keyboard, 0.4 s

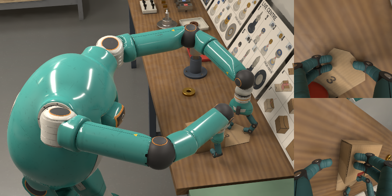R 196 1161 1361, -12 90 43, -42 -43 80, 47, tips 0 -32 130, 12 32 130, -12 31 131. L 331 1203 1495, -2 100 1, 88 2 -47, 44, tips 0 30 128, 12 -31 130, -12 -31 131. Base. Camera 1206, -1 57 82, 100 2 0

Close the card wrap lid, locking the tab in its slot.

R> index 0 -1 -1 L> d5 r3 w1 j1 x1 thumb 0 1 0
